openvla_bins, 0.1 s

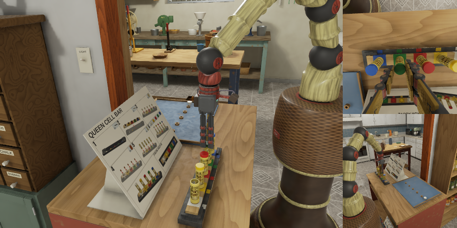R 128 90 907, 4 91 42, -30 41 -86, 26. Base. Camera 595, -4 -91 -42

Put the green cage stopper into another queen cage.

128 128 128 128 128 128 79 128 128 128
